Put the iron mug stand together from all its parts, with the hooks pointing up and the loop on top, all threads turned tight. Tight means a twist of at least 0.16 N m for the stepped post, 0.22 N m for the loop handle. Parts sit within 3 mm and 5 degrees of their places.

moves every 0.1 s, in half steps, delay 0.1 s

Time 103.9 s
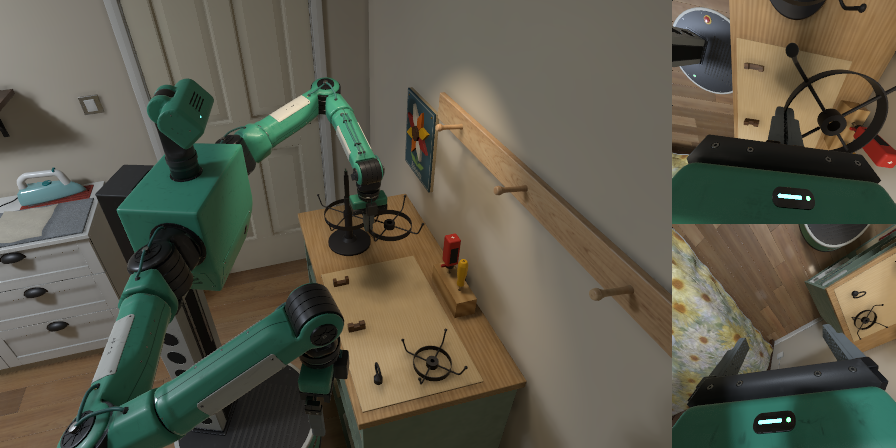C538 R487686364499600499514501599110e406667337 L516734546499600500597501523003e484657630

L466404555e434480551
L454418574e419496562
L447430584e410516566
L443444592e401530564
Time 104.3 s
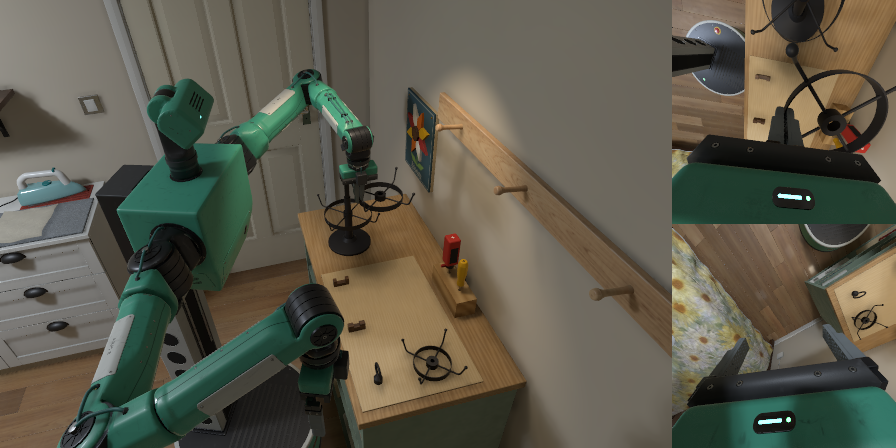C538 R487686364499600499514501599110e406667337 L508714559500600500597500523003e470653641

L441458595e394542560
L438474598
L438488600
L438502598
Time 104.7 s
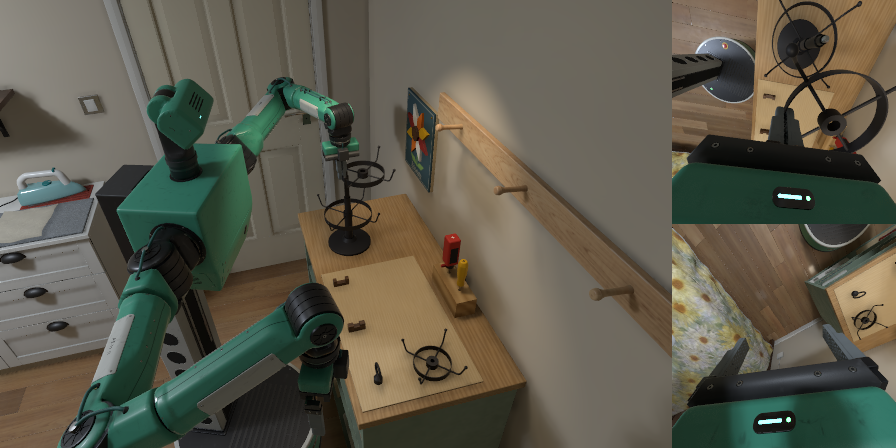C538 R487686364499600499514501599110e406667337 L495707581500600500597500523003e445664655

L442512590
L456512569
L472508542
L486504525
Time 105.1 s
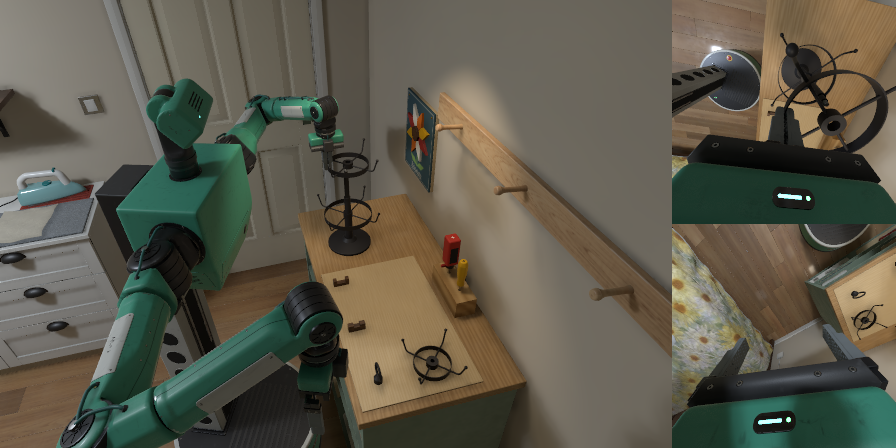C538 R487686365499600499515501599110e406667337 L484709598500600500597500523003e422681660

L492502515
L495498506
hold
L497496500500500497500
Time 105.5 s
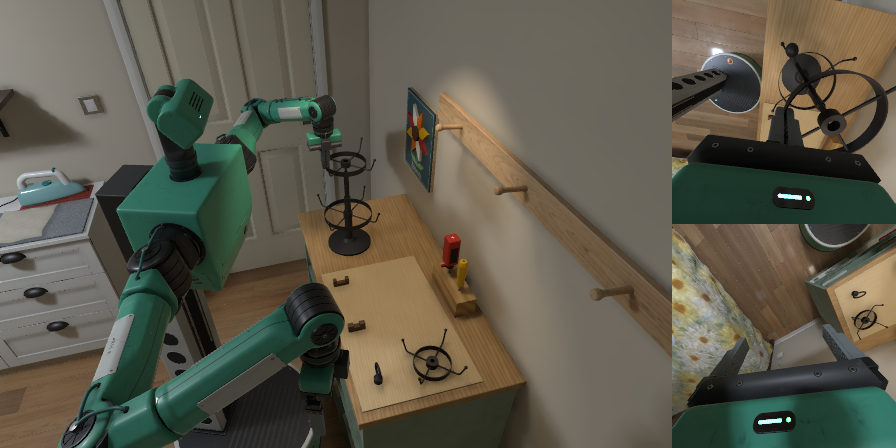C538 R488686364499600499514501599110e406667337 L482710601499600500597501523003e417684660

hold
hold
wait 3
L497504500501500496500
L497514500503500494500
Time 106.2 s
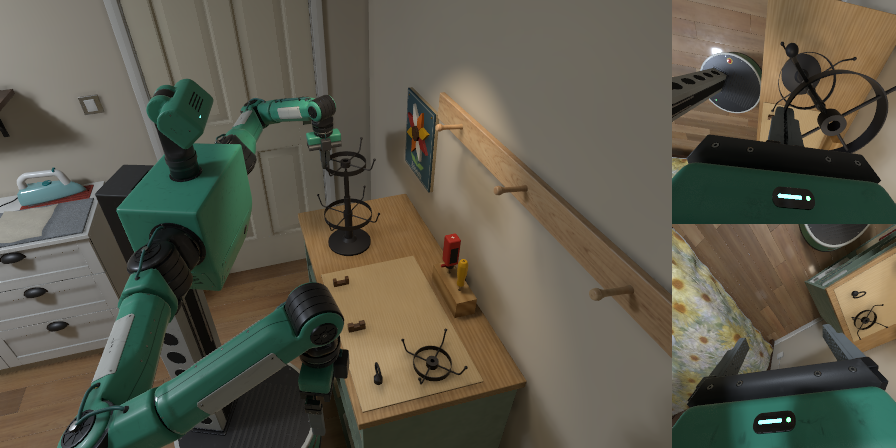C538 R487686364499600499514501599110e406667337 L482710601500600500597500523003e417685660

L497526500
L497534500
L499532499
L497524500e494508497
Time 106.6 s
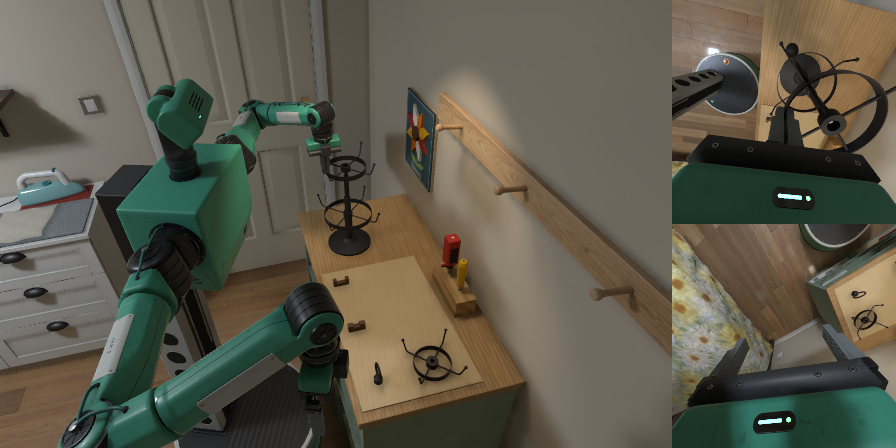C538 R487686364499600499514501599110e406667337 L482716601501600501597499523003e414686660

L497514500e496510499
L499508501
L500504500
hold
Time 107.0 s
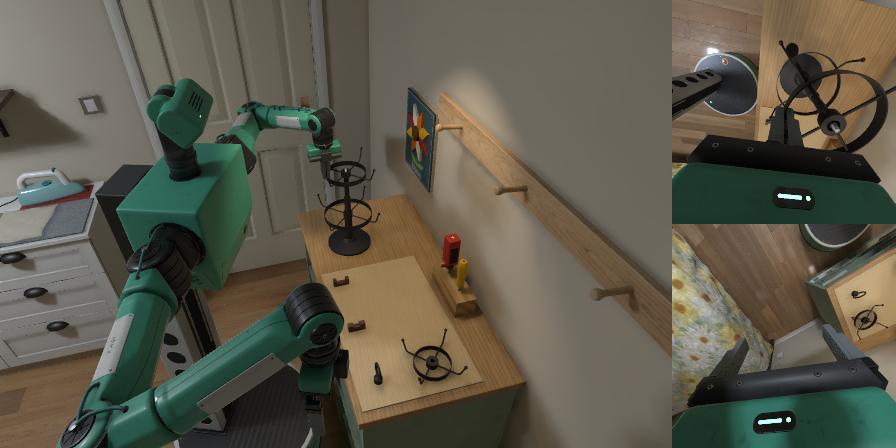C538 R487686364499600499514501599110e406667337 L482721601501600501597498523003e413687660

hold
L499498501
L496498502
L494498500
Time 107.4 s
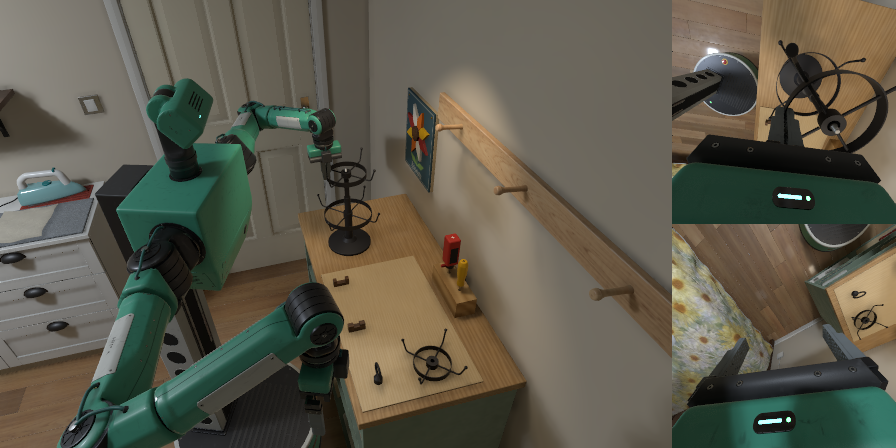C538 R487686364499600499514501599110e406667337 L482721601501600501597498523003e413687660

L496498499
L497498497
L499498499
L500498500
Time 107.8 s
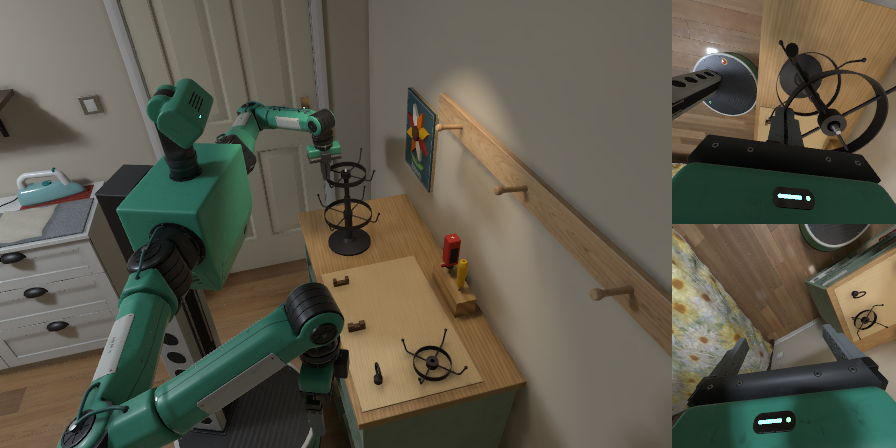C538 R487686364499600499514501599110e406667337 L482722601502600501597498523003e412687660

L500498500
L497498500
hold
hold
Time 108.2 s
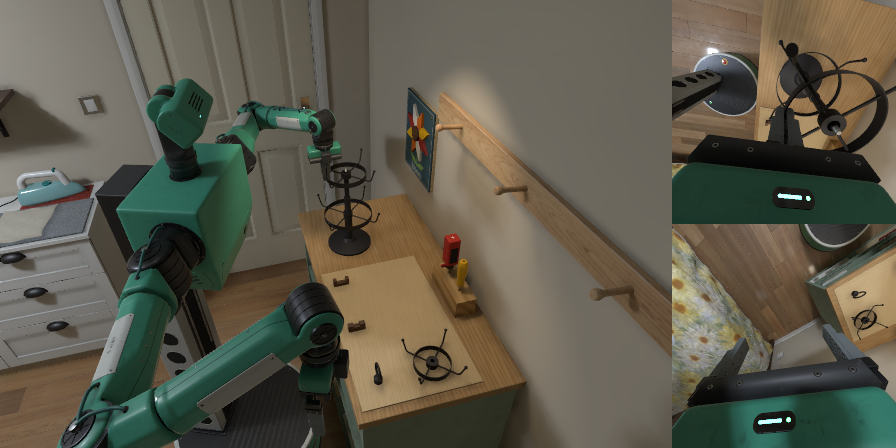C538 R487686364499600499514501599110e406667337 L482722601501600501597498523003e413687660

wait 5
L497506500
L497518500
L497530500
L497538500
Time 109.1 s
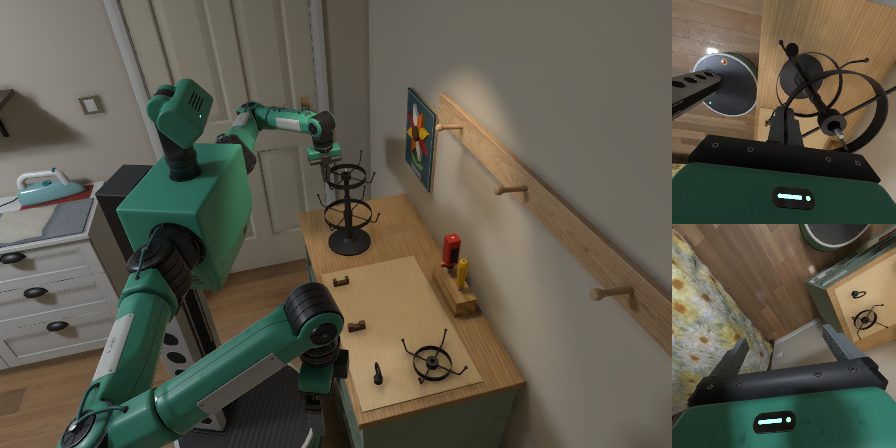C538 R487686364499600499514501599110e406667337 L482724601501600501597498523003e412687660

L497542500
L497542500e497504497
L497540500500500497500
L497538500
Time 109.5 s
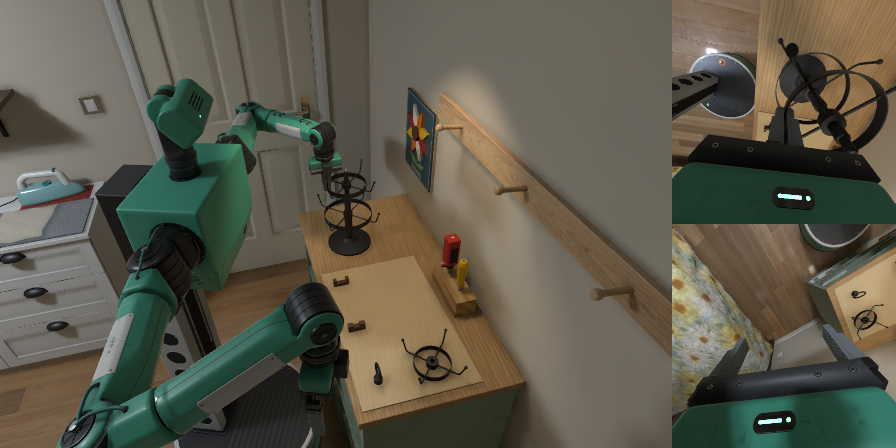C538 R487686364499600499514501599110e406667337 L482734601501600501597498523003e410687659

L497532500e503484500
L496524499
L496514499
L497506500
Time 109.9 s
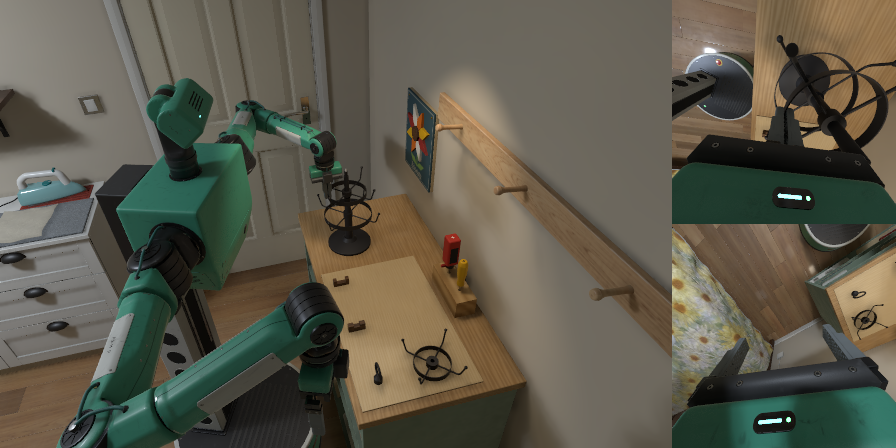C538 R487686364499600499514501599110e406667337 L482742601502600501597498523003e409685660

hold
L497498500
hold
hold
L497498500500500500513
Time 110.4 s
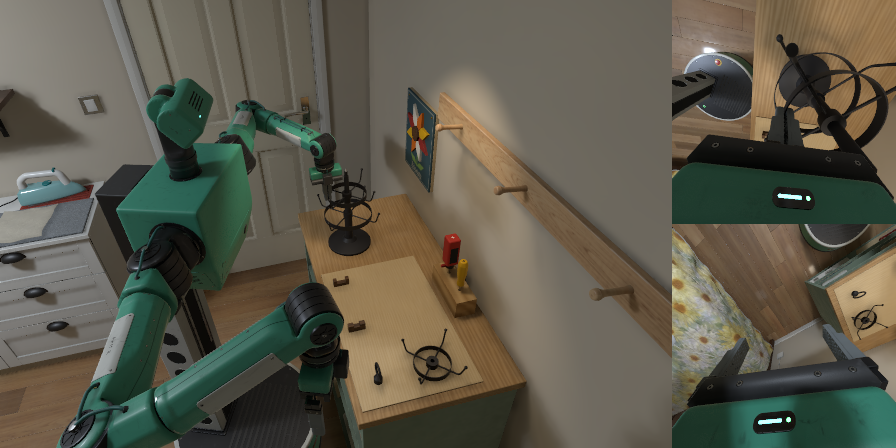C538 R487686364499600499514501599110e406667337 L482743601502600501597498523003e409685660

hold
hold
L499500499
hold
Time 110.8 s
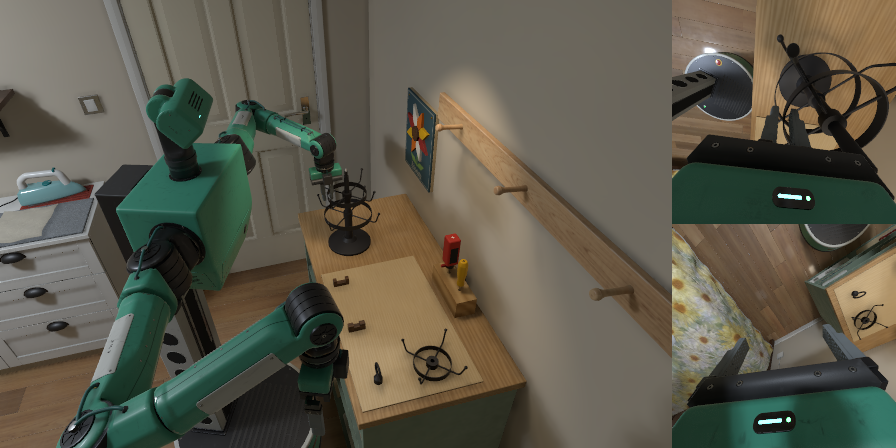C538 R487686364499600499514501599110e406667337 L482743601502600501597498523016e409685660

hold
hold
L497484500
L497466500
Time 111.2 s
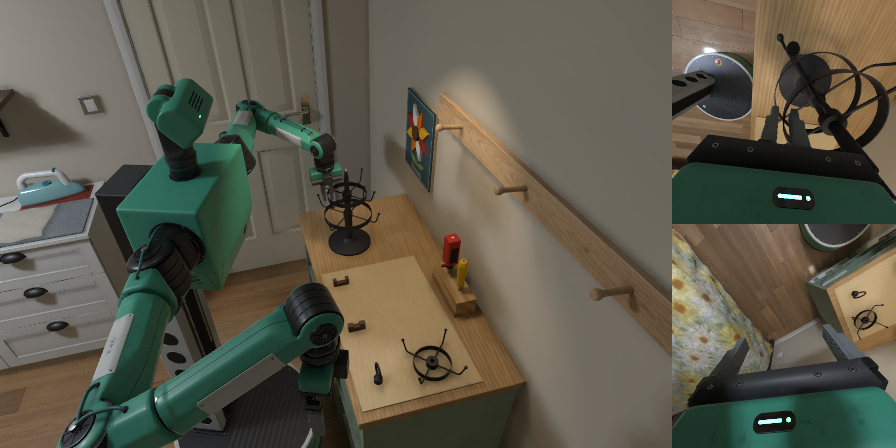C538 R487686364499600499514501599110e406667337 L482744601502600501597498523016e410685660

L500440497
L504418490500500500504
L515422463
L528438431
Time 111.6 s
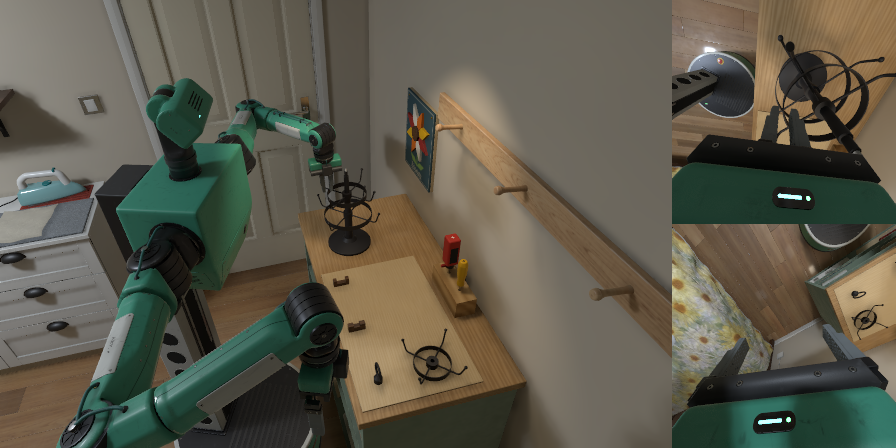C538 R487686364499600499514501599110e406667337 L483731600502600501597497523019e411684660

L540460409
L544480399500500503500
L542490395e644424461
L541490396e634426449
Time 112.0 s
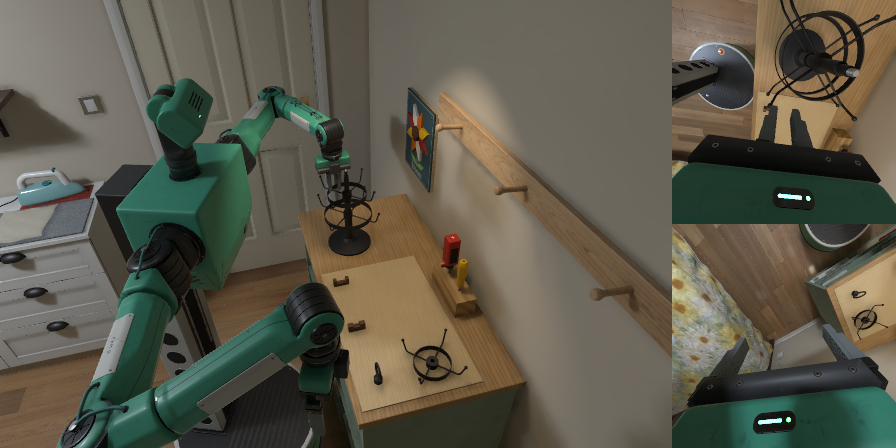C538 R488686364499600499514501599110e406667337 L491722581501600502597498523020e439671657

L541490396e626430436
L542490395e620438425
L543490396e611448417
L543490396e601458411
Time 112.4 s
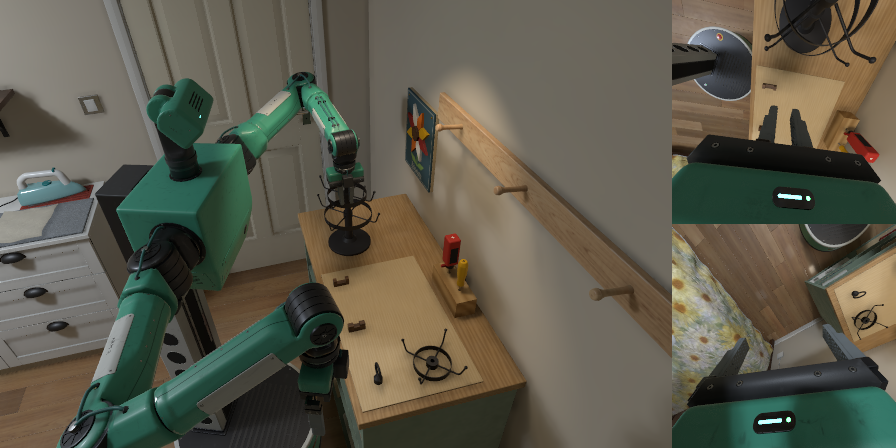C538 R487686364499600499514501599110e406667337 L501720557501600502597499523020e467655643

L543492396e592466405
L543492396e583474403
L545496397e575482400
L545506397e568490402
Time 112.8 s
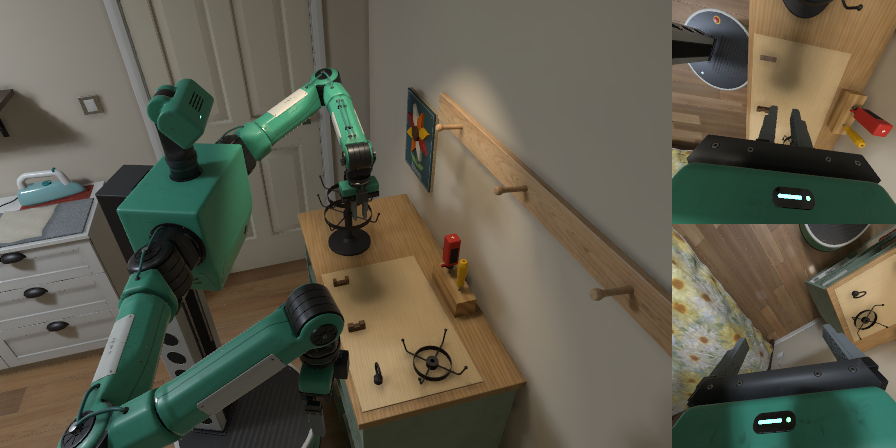C538 R487686364499600499514501599110e406667337 L511718534501600502597499523020e488647622

L544518399e562502400
L542532403e556514400
L540548409e550526407
L537560415497500500500e544534407
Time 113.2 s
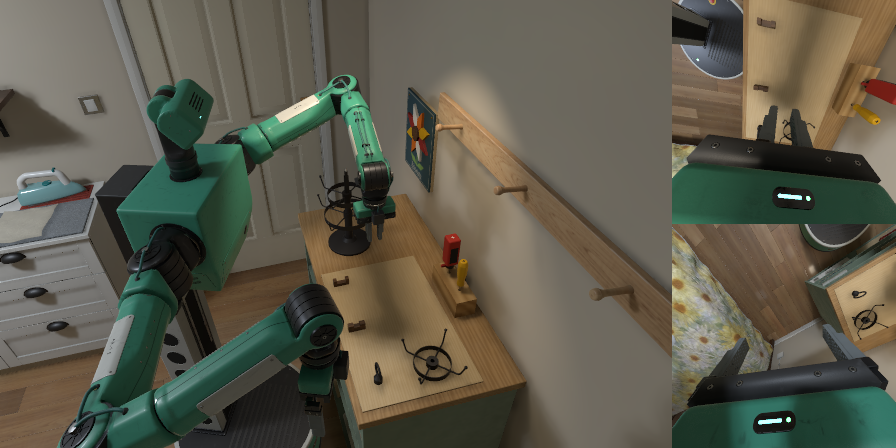C538 R487686364499600499514501599110e406667337 L520722511500600501597499523020e502646599

L536570422e537542412
L535576426e531548412
L534580428
L532580429
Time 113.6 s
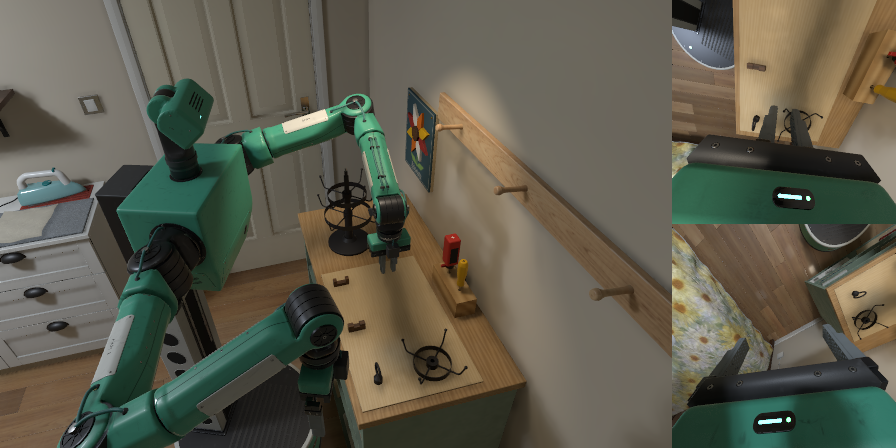C538 R487686364499600499514501599110e406667337 L528737492499600501597501523020e511655579

L532580429
L534580428
L534580428e502564409
L532578429e494560405
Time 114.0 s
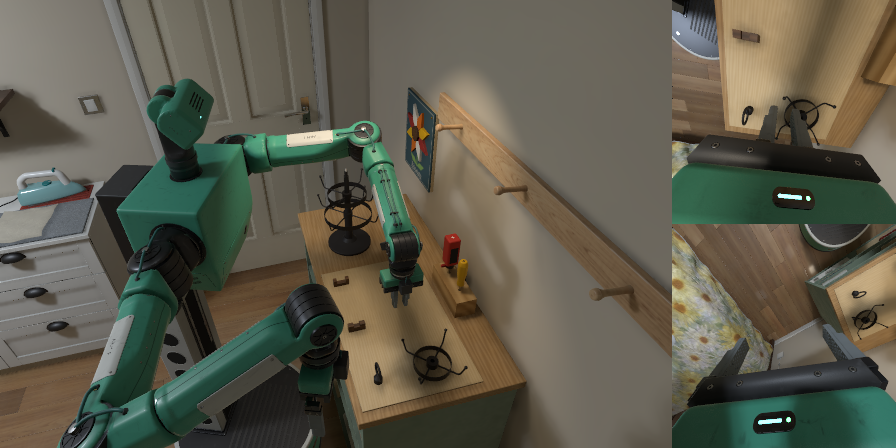C538 R487686364499600499514501599110e406667337 L535754475499600501597501523020e514668560

L531574433
L529566442
L521548459
L513530477
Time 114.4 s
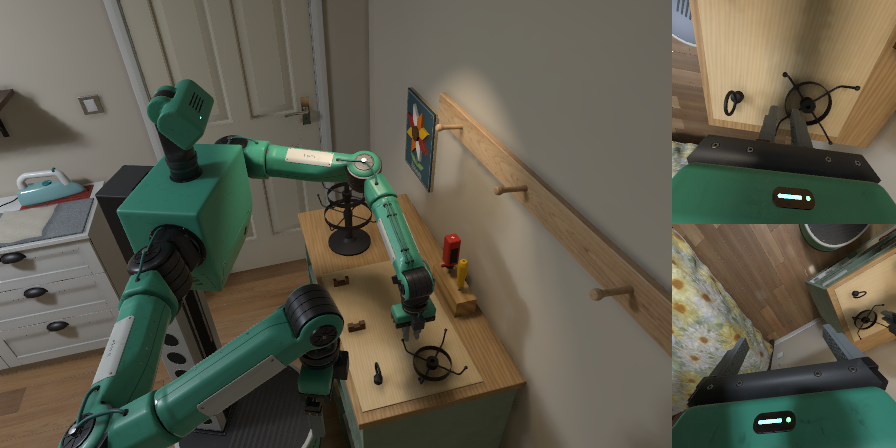C538 R487686364499600499515501599110e406667337 L542771459499600501597501523020e512682540

L509516490
L507510495
hold
L499500501
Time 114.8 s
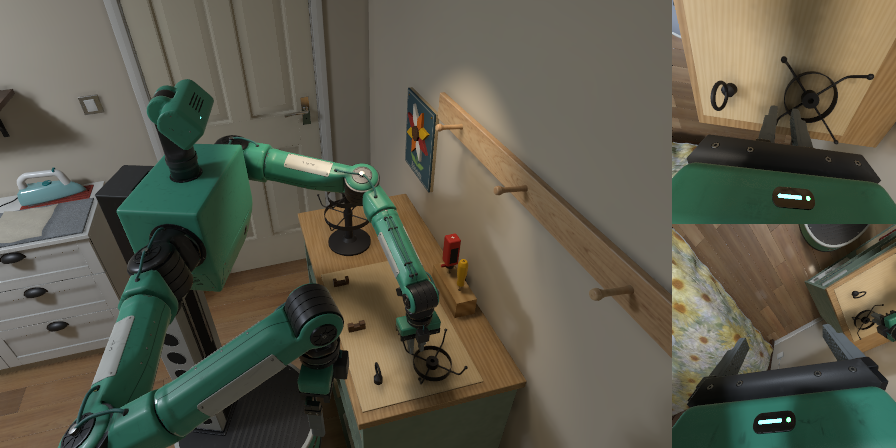C538 R487686364499600499514501599110e406667337 L544776455499600500597501523020e510687535

hold
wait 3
L499498504
hold
L499498504
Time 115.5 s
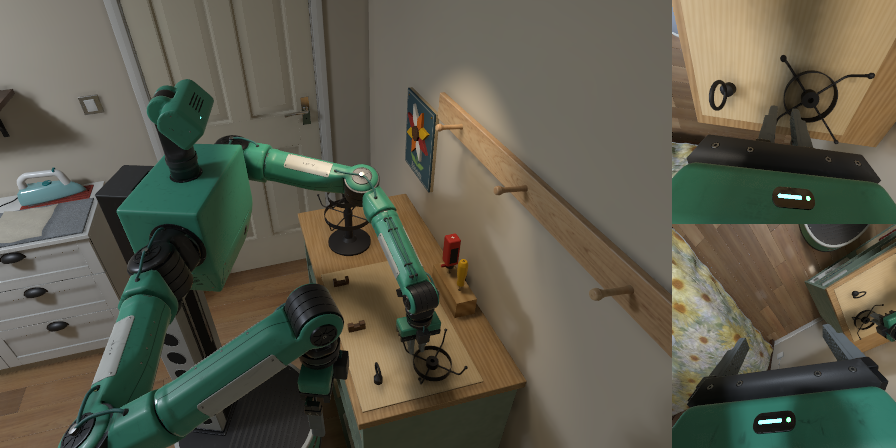C538 R487686364499600499514501599110e406667337 L544776455500600500597500523020e510687535

hold
hold
hold
L497508503
L497522503
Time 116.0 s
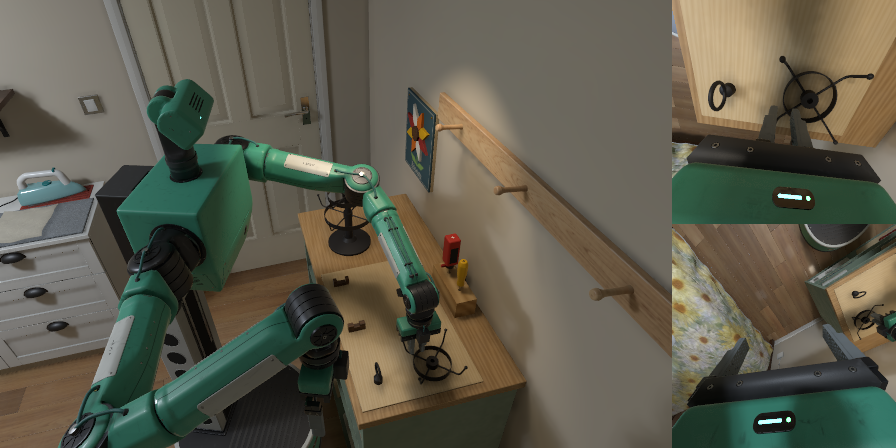C538 R487686364499600499514501599110e406667337 L545776455500600500597500523020e510687535

L497542503499500499500
L499560501e486540479
L499566501e482542475
L499558501
